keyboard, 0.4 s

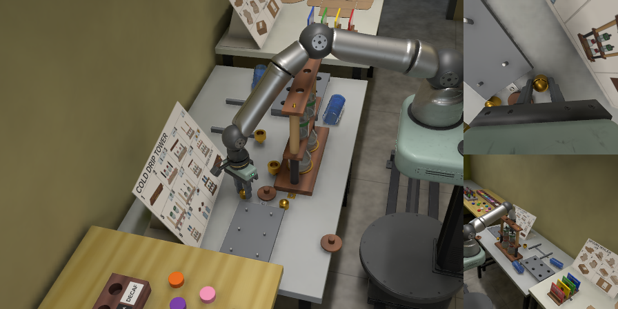R -61 1199 1135, 6 100 -6, -67 8 74, 32. Camera 1217, -6 67 74, 100 8 0

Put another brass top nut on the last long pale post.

> r21 q1 x32
